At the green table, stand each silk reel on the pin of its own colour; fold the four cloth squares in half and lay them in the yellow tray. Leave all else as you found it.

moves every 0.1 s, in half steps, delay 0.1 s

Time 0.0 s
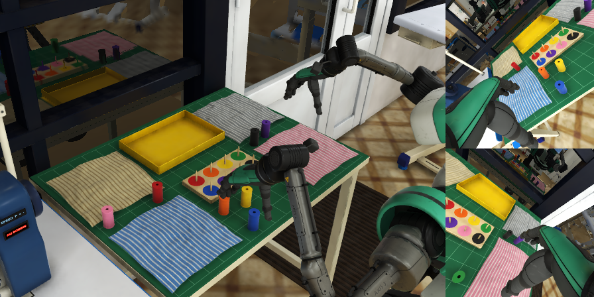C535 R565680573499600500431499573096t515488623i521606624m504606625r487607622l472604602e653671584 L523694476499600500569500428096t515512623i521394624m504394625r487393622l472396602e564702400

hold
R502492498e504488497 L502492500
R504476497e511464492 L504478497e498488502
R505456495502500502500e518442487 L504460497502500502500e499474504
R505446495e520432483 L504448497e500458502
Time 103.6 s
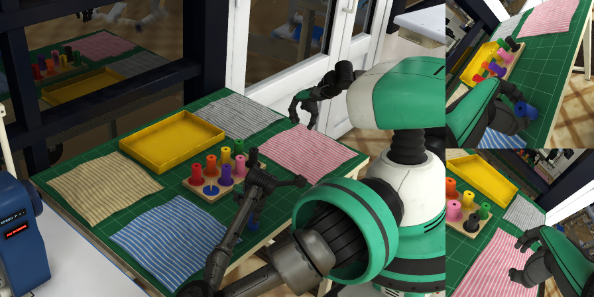C535 R569703583500600500431500572038t515520624i524573625m507573625r490541566l478539560e671660560 L528729504500600499516499401024t515474625i524434626m506434625r490460566l479461560e499704406

Lm500505500
Lt501495499i500503499m500501499
Lt501489498i499505499m500501499r500499498l500499498
Lr500500497l501500497
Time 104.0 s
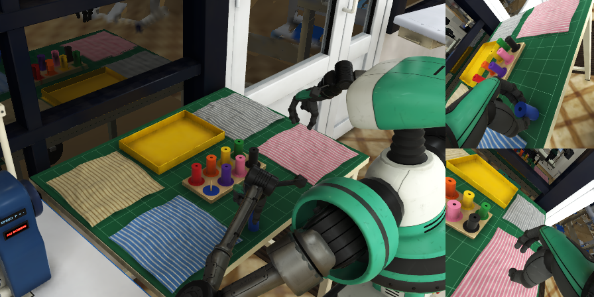C535 R569703583500600500431500572038t515520624i524573625m507573625r490541566l478539560e671660560 L528729504500600499516499401024t515474624i524435625m506436625r490460566l479461560e499704406

Lm500503499r500500497l501499497
Li499506499r500500497l501499497
Lr500500497
Lr500500497l500500498
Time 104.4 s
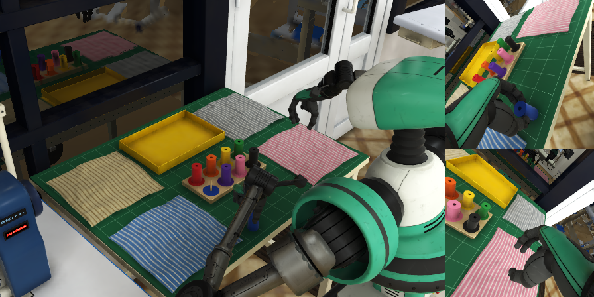C535 R569703583500600500431500572038t515520624i524573625m507573625r490541566l478539560e671660560 L528729504500600499516499401023t515473624i524435626m506435625r490460561l479460555e499704406

Lr500500497l500500498
L500494498
L500486498r500499498l500499498
L500474500
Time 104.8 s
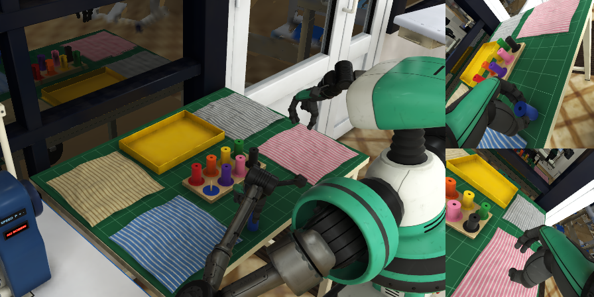C535 R569703583500600500431500572038t515520624i524573625m507573625r490541566l478539560e671660560 L528728504500600499516499401023t515473624i524435626m506435625r490460559l479460553e499704406

L502462500
L502448500r499499499l500499499
L500434500
L496430503e483476535
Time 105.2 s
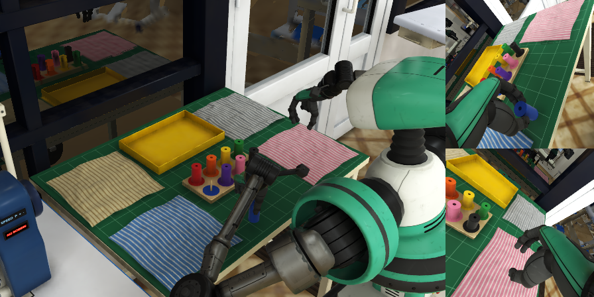C535 R569703583500600500431500572038t515520624i524573625m507573625r490541566l478539560e671660560 L528719504500600499516499401023t515473624i524435626m506435625r490459557l478458552e497703409

L491436509500502502500m500504498r500499499
L479454523500504500500
L464476542500506500500
L453490553500506500500
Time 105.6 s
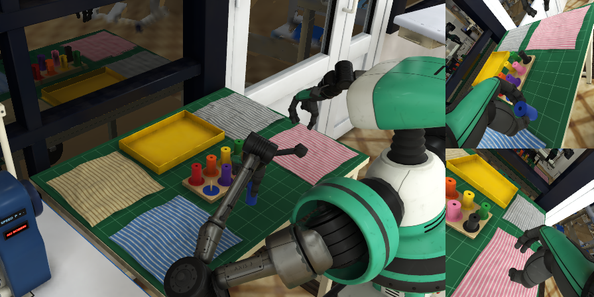C535 R569703582500600500431500572038t515520624i524573625m507573625r490541566l478539560e671660560 L524707509500600499514499401023t515473624i524435626m506435625r490458557l478458551e494698418

L450498558500506500500
L450500558502508500500t501490498
L450500558502508502500t501488497i499506498m500504498r500499499
L448500558502506502500i499507498m500505498
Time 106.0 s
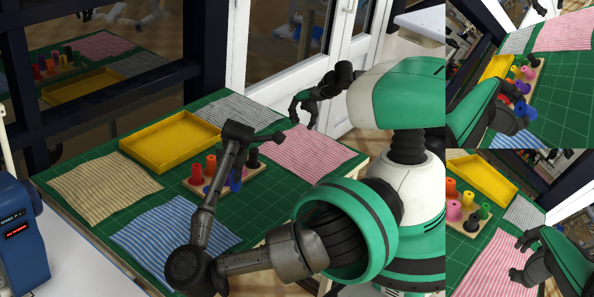C535 R569703583500600500431500572038t515520624i524573625m507573625r490541566l478539560e671660560 L513707521500600499508499400022t515473624i524435626m506435625r490457556l478458551e494697426

L448498560502506500500
L452502558502506500500
L455506553502506502500
L463516540502504502500
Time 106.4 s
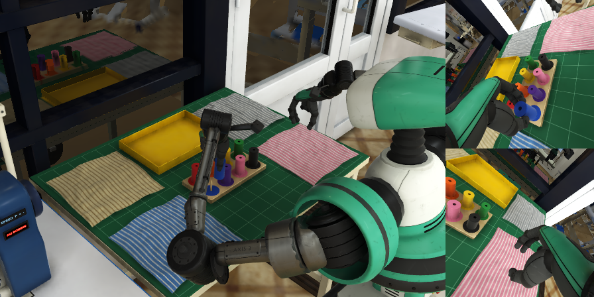C535 R569703583500600500431500572038t515520624i524573625m507573625r490541566l478539560e671660560 L503707532500600499504499400022t515473624i524435625m506435625r490457556l478458551e495696432

L477526524502502502500
L489528510502502502500
L496524503t501490498i499506499m500504499l500500499
L500516500t501492498i500505499m500503499
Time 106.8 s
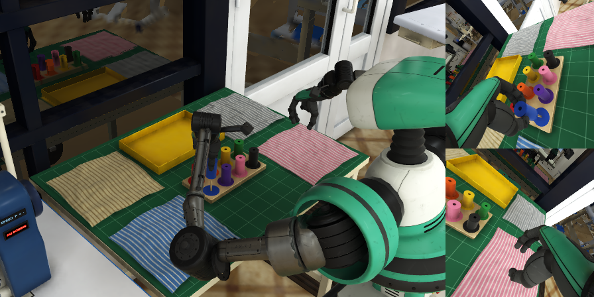C535 R569703583500600500431500572038t515520624i524573625m507573625r490541566l478539560e671660560 L499713537499600500502500400022t515473624i524435626m506435625r490457556l478458551e496697435

hold
Ll501500500
hold
hold
L500500500499500494500
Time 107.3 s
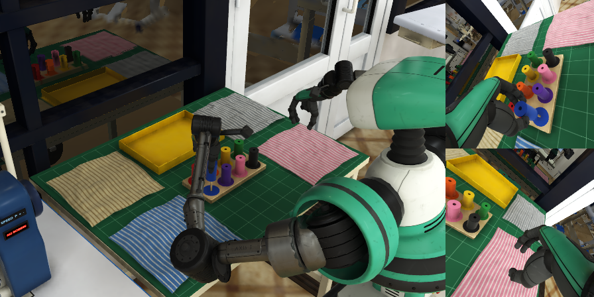C535 R569703583500600500431500572038t515520624i524573625m507573625r490541566l478539560e671660560 L499714537499600500502500400023t515473624i525435626m506435625r490457556l478458551e496697435

L498500502499498490500
L498502502499498492500
L498504500
L500506500
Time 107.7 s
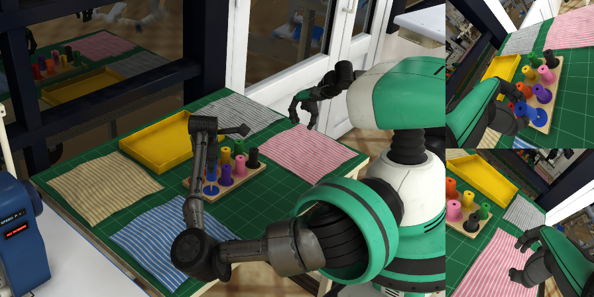C535 R569703583500600500431500572038t515520624i524573625m507573625r490541566l478539560e671660560 L499714537504600500503499400023t515473624i525435626m506435625r490457556l478458551e496697436

L500508500
L502510500
L502512500
L500514498
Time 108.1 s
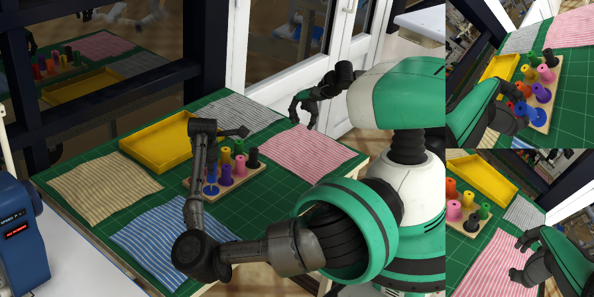C535 R569703583500600500431500572038t515520624i524573625m507573625r490541566l478539560e671660560 L499716537504600500503500400023t515473624i525435626m506435625r490457556l478458551e497698435

L500516498
L500516500
L500518500
L500520500
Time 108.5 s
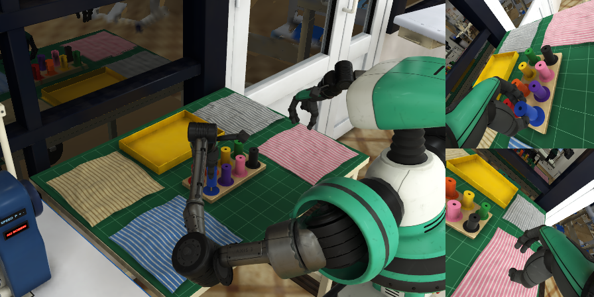C535 R569703583500600500431500572038t515520624i524573625m507573625r490541566l478539560e671660560 L499719537504600500503500400023t515473624i525435626m506435625r490457556l478458551e497699434

L500518500
L500516498
L500514498
L500510500
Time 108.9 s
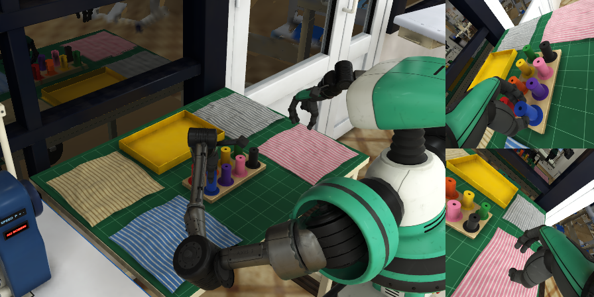C535 R569703583500600500431500572038t515520624i524573625m507573625r490541566l478539560e671660560 L499724537504600500503499400023t515473624i525435626m506435625r490457556l478458551e498701433

L500506500
hold
hold
hold
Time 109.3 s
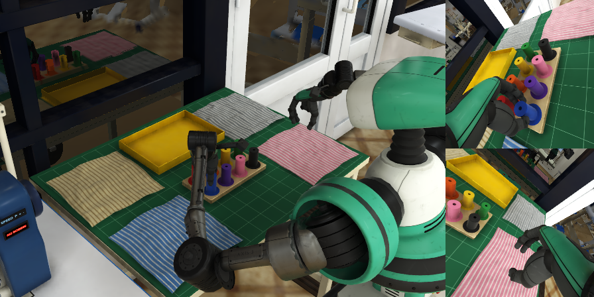C535 R569703583500600500431500572038t515520624i524573625m507573625r490541566l478539560e671660560 L499725537504600500503500400023t515473624i525435626m506435625r490457556l478458551e498702433

Lt501496499i499503499m500502499
Lt501500500i500501500m500501500
Lt500501500i500499500m500499500
Lt500501500i500498500m500498500
Lt500502500i500497500m500497500
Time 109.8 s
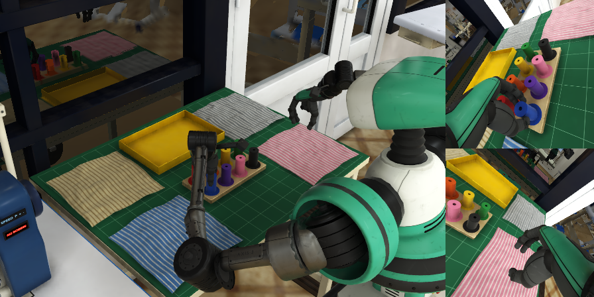C535 R569703583500600500431500572038t515520624i524573625m507573625r490541566l478539560e671660560 L499725537504600500503500400025t515475624i525435626m506435625r490457556l478458551e498702433

Lt500502500i500497500m500497500
Lt500506500i500492500m500493500r500502504l500502503
Lt500504500
Li499496500r500502507l501502506
